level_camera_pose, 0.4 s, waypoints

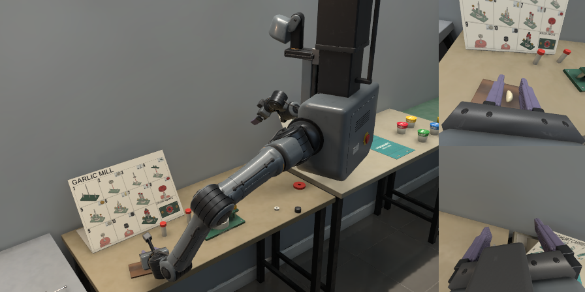R 160 779 1989, -34 58 74, 52 -54 66, 94. L -294 1032 1290, -35 42 84, 92 0 38, 33. Base. Camera 1919, -2 43 90, 100 4 0
R540695747466558574552446566094 L426758572465542584592500538033 B500500500

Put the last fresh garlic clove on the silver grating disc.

L427760572465542584592500538033
